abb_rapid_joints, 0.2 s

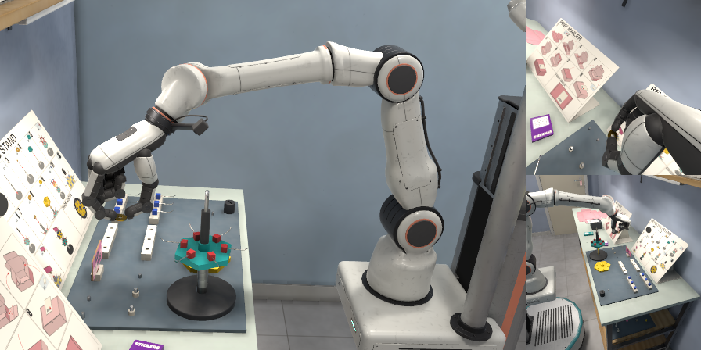R joints -4 11 90 11 49 -41, 698 138 188, 2 11 -99, 93 37 6, 6, tips 24 46 155, 26 82 157, 9 63 93, -14 60 83, -31 58 75. Torso joints 334. Base. Camera 543 1111 721, -11 -91 -40, -99 8 9
MoveAbsJ [-4.3,11.4,90.5,10.7,49.4,-41.1], vmax, fine, tool0;
g_MoveTo 5.6;
Set_thumb [24.4,45.8,154.7];
Set_index [25.6,82.2,156.9];
Set_middle [9.3,63.2,93.0];
Set_ring [-14.0,59.8,82.6];
Set_little [-30.8,58.2,74.8];
Set_torso [333.9];
Set_base [0.0,0.0,0.0];

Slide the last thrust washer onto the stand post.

MoveAbsJ [-8.1,6.1,90.5,-6.0,50.3,-16.4], vmax, fine, tool0;
g_MoveTo 0.0;
Set_thumb [25.1,49.5,153.2];
Set_index [26.1,78.6,155.4];
Set_middle [9.3,63.2,91.9];
Set_ring [-15.0,59.8,81.8];
Set_little [-30.3,58.1,74.7];
Set_base [0.0,0.1,0.0];
